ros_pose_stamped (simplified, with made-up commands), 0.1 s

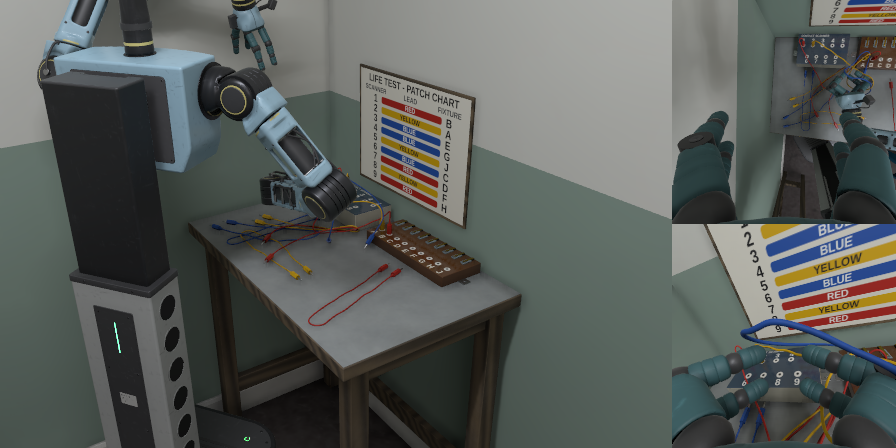R 471 -271 171, 91 -39 -13, -41 -88 -26, 30, tips 19 -23 109, 19 23 109, -19 23 109, -19 -23 109. L 445 -62 500, 29 2 -96, -52 -84 -17, 112, tips 19 66 131, 19 -66 131, -19 -66 131, -19 66 131. Base. Camera -1132 -926 853, 84 34 -43, 37 -93 -2
right_pose: {position: {x: 0.4708, y: -0.2715, z: 0.1712}, orientation: {x: 0.710, y: -0.245, z: 0.658, w: 0.047}}
right_gripper: {position: 0.0300}
right_thumb: {thumb_x: 0.0186, thumb_y: -0.0230, thumb_z: 0.1090}
right_index: {index_x: 0.0186, index_y: 0.0232, index_z: 0.1087}
right_middle: {middle_x: -0.0186, middle_y: 0.0228, middle_z: 0.1087}
right_ring: {ring_x: -0.0186, ring_y: -0.0230, ring_z: 0.1089}
left_pose: {position: {x: 0.4454, y: -0.0616, z: 0.5000}, orientation: {x: -0.950, y: 0.278, z: -0.137, w: 0.048}}
left_gripper: {position: 0.1117}
left_thumb: {thumb_x: 0.0185, thumb_y: 0.0661, thumb_z: 0.1311}
left_index: {index_x: 0.0186, index_y: -0.0661, index_z: 0.1310}
left_middle: {middle_x: -0.0186, middle_y: -0.0661, middle_z: 0.1310}
left_ring: {ring_x: -0.0186, ring_y: 0.0661, ring_z: 0.1310}
base: {forward: 0.0000, left: 0.0000, turn_left: 0.000}

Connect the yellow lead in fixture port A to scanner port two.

right_pose: {position: {x: 0.4666, y: -0.2763, z: 0.1426}, orientation: {x: 0.717, y: -0.296, z: 0.631, w: 0.013}}
right_gripper: {position: 0.0299}
right_index: {index_x: 0.0186, index_y: 0.0233, index_z: 0.1086}
right_middle: {middle_x: -0.0186, middle_y: 0.0228, middle_z: 0.1088}
right_ring: {ring_x: -0.0186, ring_y: -0.0233, ring_z: 0.1085}
left_pose: {position: {x: 0.4454, y: -0.0615, z: 0.5000}, orientation: {x: -0.950, y: 0.278, z: -0.137, w: 0.048}}
base: {forward: -0.0001, left: 0.0000, turn_left: 0.000}
